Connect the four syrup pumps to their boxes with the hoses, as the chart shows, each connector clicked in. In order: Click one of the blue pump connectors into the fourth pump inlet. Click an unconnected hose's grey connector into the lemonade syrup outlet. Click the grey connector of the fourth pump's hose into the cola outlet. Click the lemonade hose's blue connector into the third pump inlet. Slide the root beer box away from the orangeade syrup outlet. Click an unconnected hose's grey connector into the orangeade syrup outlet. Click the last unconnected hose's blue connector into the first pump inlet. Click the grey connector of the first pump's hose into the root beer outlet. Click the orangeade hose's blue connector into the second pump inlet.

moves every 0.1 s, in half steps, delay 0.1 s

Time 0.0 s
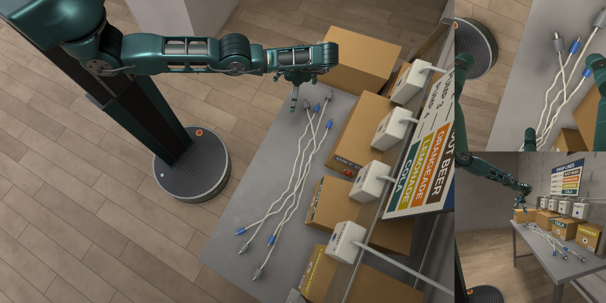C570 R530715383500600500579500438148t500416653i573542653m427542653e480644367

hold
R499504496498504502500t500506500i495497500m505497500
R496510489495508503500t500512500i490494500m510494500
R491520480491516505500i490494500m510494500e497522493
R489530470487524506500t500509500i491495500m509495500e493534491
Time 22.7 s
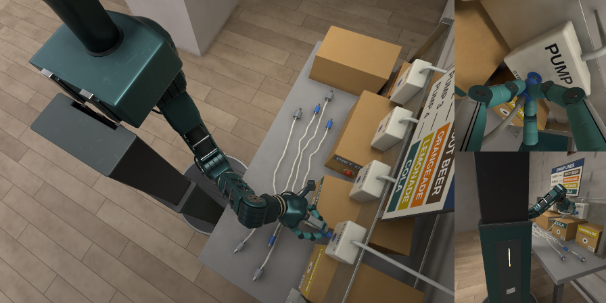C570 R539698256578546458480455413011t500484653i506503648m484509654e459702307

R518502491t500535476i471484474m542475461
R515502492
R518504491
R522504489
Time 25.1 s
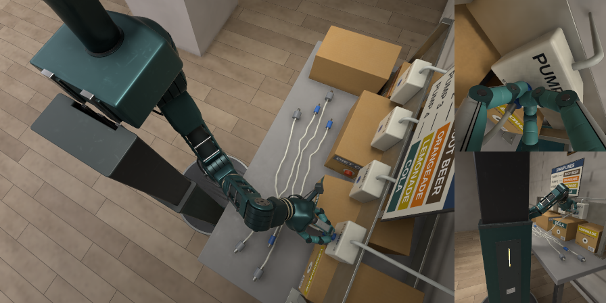C570 R544696253579544457478455414006t500487650i496498640m487508652e462700305

R491514507t500483503i524514509m487508501
R489492508t500489502m489507501
R480474509500502500500t500498500m496502500
R460468510502510500500t500502500m501500500
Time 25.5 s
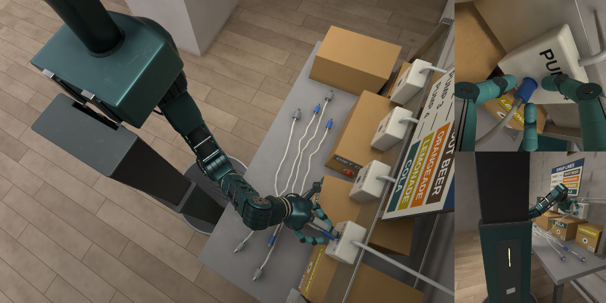C570 R542696254578546457479455413042t500469653i523513652m474515652e461701306

R444472507502520500500t500498499i505503500m498501500
R441484503502530500500t500497500
R448498498504534501500t500496500
R452510494504536501500
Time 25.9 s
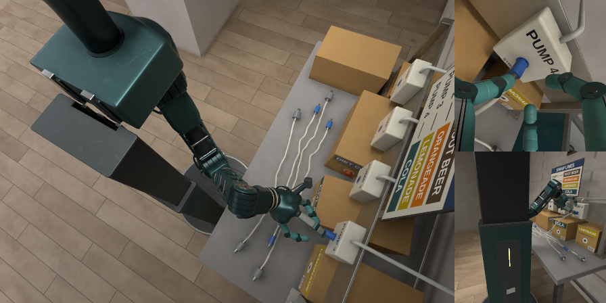C570 R530691255570547446465457417047t500468652i527516652m472516652e457703309

R455516491504536501500
R455520491504538501500
R455522491504538503500
R457524493504536503500
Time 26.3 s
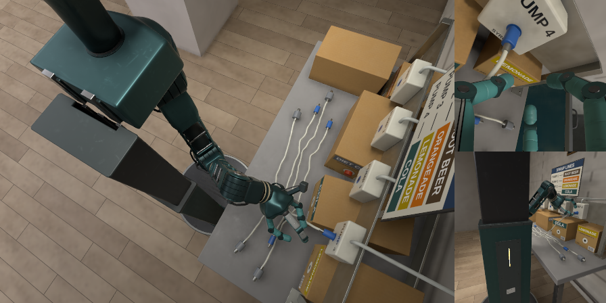C570 R520695253553550431444459428049t500467652i528516652m472516652e453706316

R457526493504536503500
R459532491502536502500
R459532491502536502500
R459534493504536503500
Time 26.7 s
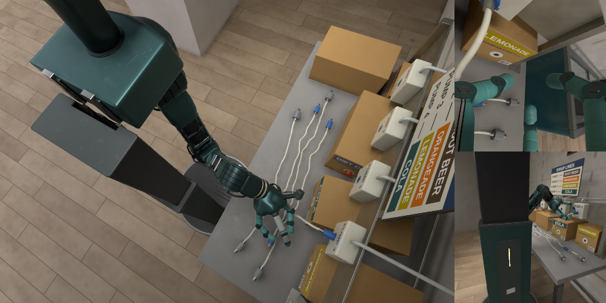C570 R510701251532552421428459444049t500467652i528516652m472516652e448708323

R459536491504538503500
R463540492502536502500
R464542494502536502500
R464544494502536502500
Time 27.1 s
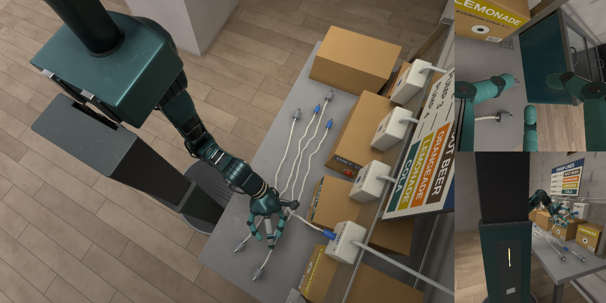C570 R501709249509554416416459464049t500467652i528516652m472516652e444709329

R464544494502536502500
R466546495502536500500
R466548495502538500500
R466550495500538502500
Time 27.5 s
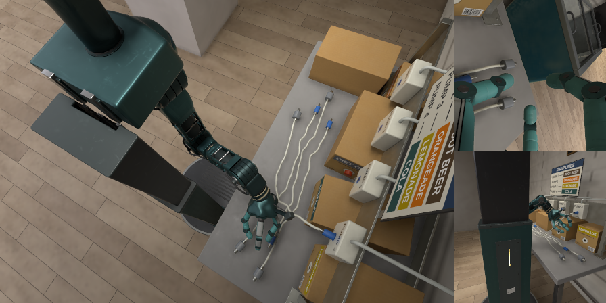C570 R493719248486555418410459487049t500467652i528516652m472516652e442710332

R470550497500536502500
R473552502502536502500
R477552504502536502500
R483554507502536502500
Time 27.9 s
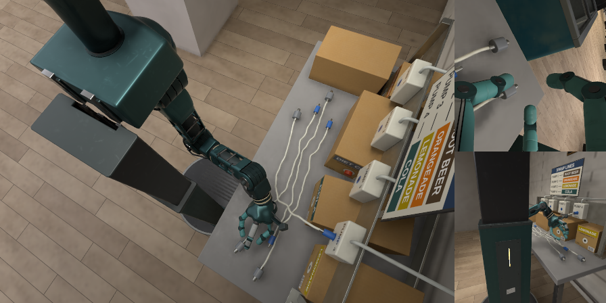C570 R486729248463555425411457512049t500467652i528516652m472516652e442710333

R488554510502534502500
R492550511500532500500
R496542512498526500500
R498534510498516500500
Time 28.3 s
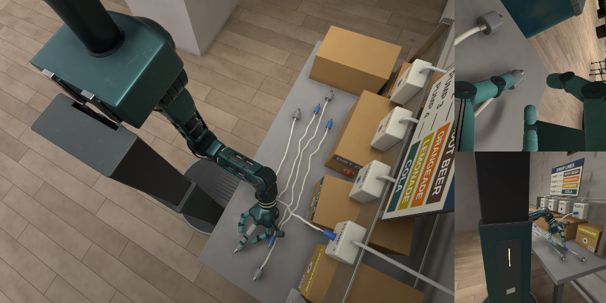C570 R483740250446555436417456533049t500467652i528516652m472516652e445709331

R499526506500506500500
R498514502500502500500
hold
R500500500
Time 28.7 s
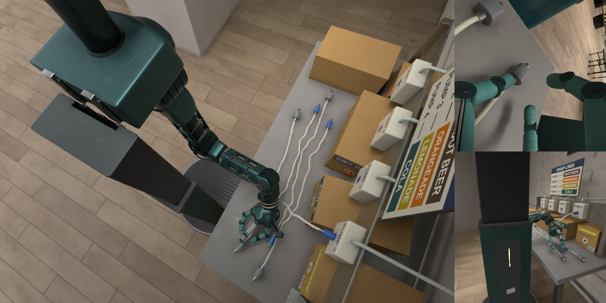C570 R483745252442554439419456538049t500467652i528516652m472516652e447709330

hold
R500502500
R497506493
R494512487500502498500
R488520476
R483530469498504498500
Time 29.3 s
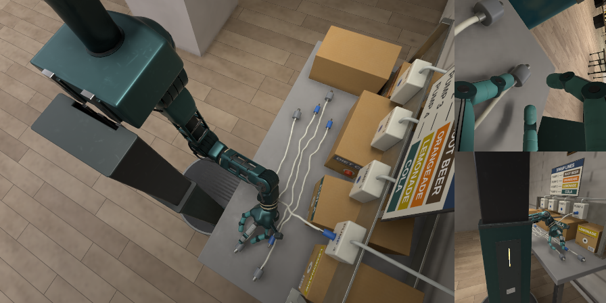C570 R482746250442554439418456538049t500467652i528516652m472516652e447709330

R483532469
R488530476498502498500t500503500i498499500m502499500
R492526485t500505500i496498500m504498500
R493520491
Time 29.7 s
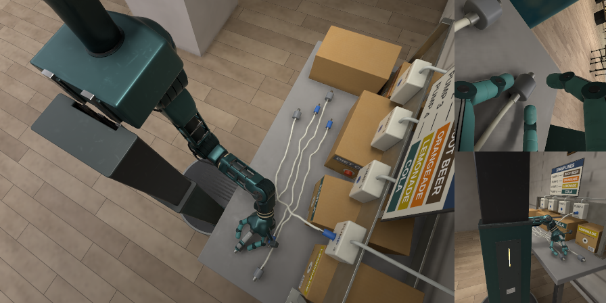C570 R479752244442555440419458540049t500467652i528516652m472516652e447709328

R497510495t500505500i496498500m504498500
R498504498t500505500i496498500m504498500
R500502500t500505500m504498500
Rt500505500i496498500m504498500
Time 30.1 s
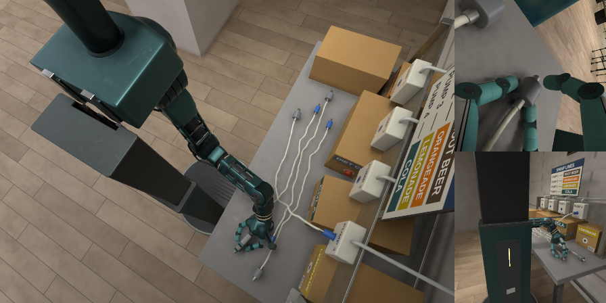C570 R478755243442555440419458541038t500474652i524514652m476514652e448709328

Rt500499500i496498500m499500500
R500502500t500499500
Ri496498501
R500500500i496498500
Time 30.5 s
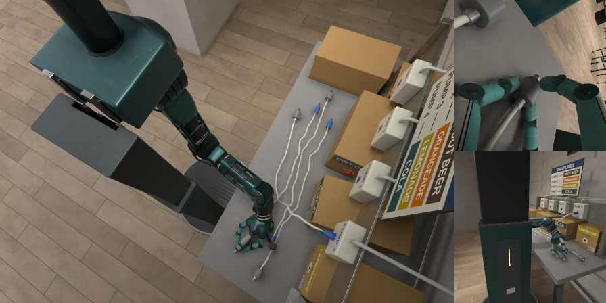C570 R478755243442555440419458540034t500475653i520511652m477514653e448709328

R500496500i496498500
R500490500i495497500
R500482500
R500474500i496497500
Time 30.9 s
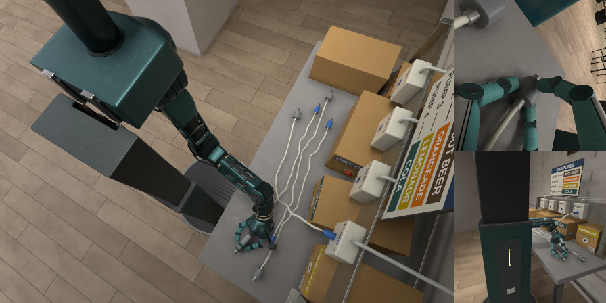C570 R478755243442555440419458540031t500475653i516509653m476514653e447709328

R500468500i495497500
R500464500i495497500
R500466500i495497500
R500472500i495497500
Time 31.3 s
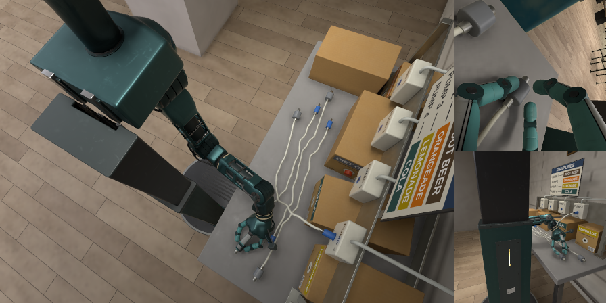C570 R478748243442555440419458540027t500475653i511506653m476514653e447709328

R500484500i495497500
Rt500508497i491495494m509495496
Rt500521490i477487481m525485486
R500500500t500504500i499500500m503498500
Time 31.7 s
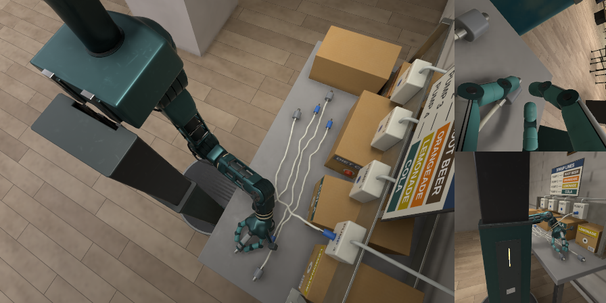C570 R478745243442555440419458540021t500476652i504503652m477513652e447709328

Rt500499503m498501504
Rt500497504m496503505
Rt500502501m500500502
Rt500505500m504498500
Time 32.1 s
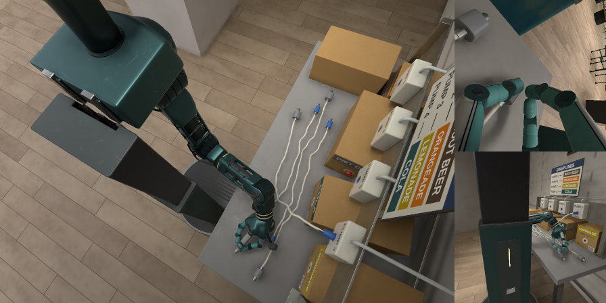C570 R478745243442555440419458540011t500482652i502501651m483510652e447709328

Rt500505500m504498500
Rt500505500m504498500
Rt500505500m504498500
Rt500505500m504498500
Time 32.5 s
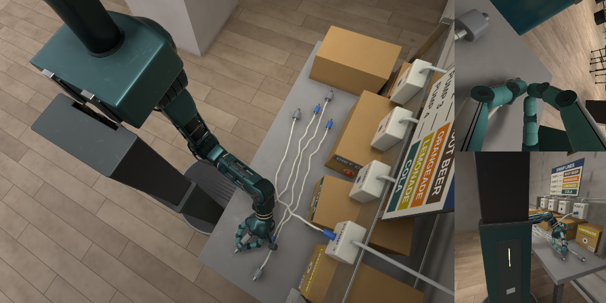C570 R478745243442555440419458540006t500487652i504502652m486508652e447709328

Rt500497500i509505500m501500500
R505500505t500491500i513508500m494503500
R511498510498500502500t500485499i517510500m489506500
R517496519495498503500t500483500i518510500m485509500
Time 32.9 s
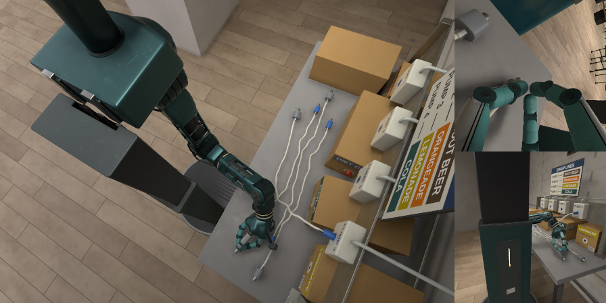C570 R478745243442555440419458540009t500486653i509505652m488507652e447709328

R523496524495498505500t500486500i514508500m487508500
R524496526495498505500
R525496524495498505500
R518498517
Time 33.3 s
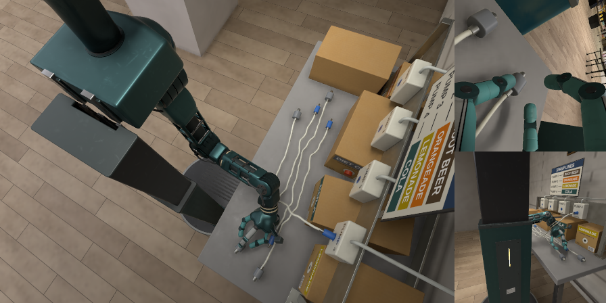C570 R483744248441551437420457541046t500468653i527515652m473515652e448709329

R509498509498500502500
hold
R500500502
hold
